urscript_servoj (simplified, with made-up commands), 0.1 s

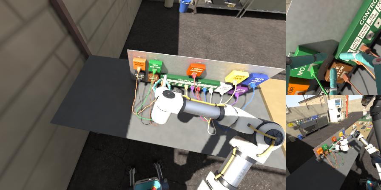R joints 152 43 -102 112 -125 90 86, 775 -216 199, 84 -34 -42, -39 16 -91, 31, tips 0 -21 200, 19 11 200, -19 11 200. Torso joints 80. Base. Camera 409 -16 744, 45 -8 -89, -18 -98 0
servoj([2.6601, 0.7571, -1.7726, 1.9512, -2.1787, 1.5774, 1.4972])
rq_move(210)
set_thumb([0.000, -0.021, 0.200])
set_index([0.019, 0.011, 0.200])
set_middle([-0.019, 0.011, 0.200])
set_torso([0.080])
set_base([0.000, 0.000, 0.0000])

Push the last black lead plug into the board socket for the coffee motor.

servoj([2.6465, 0.9042, -1.7760, 1.9723, -2.0515, 1.5534, 1.3994])
set_thumb([0.000, -0.022, 0.199])
set_base([0.000, 0.000, -0.0003])
